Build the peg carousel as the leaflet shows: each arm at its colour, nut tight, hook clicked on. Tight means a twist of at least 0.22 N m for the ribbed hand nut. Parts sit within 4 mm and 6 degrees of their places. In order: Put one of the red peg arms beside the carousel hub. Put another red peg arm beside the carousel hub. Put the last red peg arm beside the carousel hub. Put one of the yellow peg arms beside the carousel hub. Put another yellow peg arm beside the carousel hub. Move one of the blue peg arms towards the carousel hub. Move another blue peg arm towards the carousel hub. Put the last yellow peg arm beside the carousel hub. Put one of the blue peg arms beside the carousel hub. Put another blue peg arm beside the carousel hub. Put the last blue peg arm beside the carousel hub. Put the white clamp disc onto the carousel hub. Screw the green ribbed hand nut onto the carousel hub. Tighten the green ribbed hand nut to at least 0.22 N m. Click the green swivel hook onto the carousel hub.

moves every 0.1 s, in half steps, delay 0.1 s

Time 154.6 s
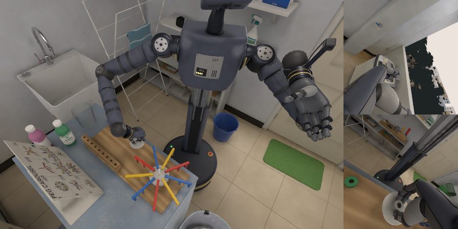C549 R458727395496599490570510571021t515528624i524564626m506563625r490541561l479540555e419649447 L587586327432496427432467565096t515512623i521394624m504394625r487393622l472396602e646646372

R554452428480522498500t501519494r500501497l500501498
R554454426483522495500e510504465
R555456424488522492500
R556458422493522490500r499501499l500501498
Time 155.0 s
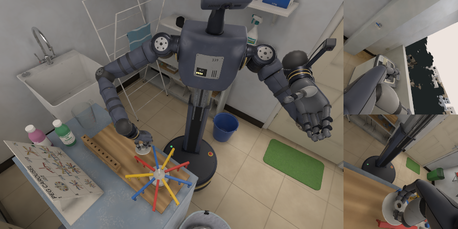C549 R470716379493597477580519556021t515528624i524563626m506563625r491541558l479541553e421650442 L587586327432496427432467565096t515512623i521394624m504394625r487393622l472396602e646646372

R556460422498522487500
R556464420502522486500
R556470420506522487500r500501499
R552484428509520492500
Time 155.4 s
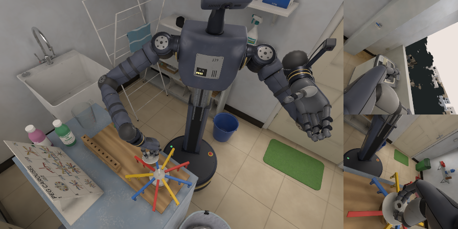C549 R483707360498597476591511540021t515528624i524563626m506563625r490542557l478542551e429655426 L587586327432496427432467565096t515512623i521394624m504394625r487393622l472396602e646646372

R542500439509518496500
R524512465507510498500
R507516490
R499510502
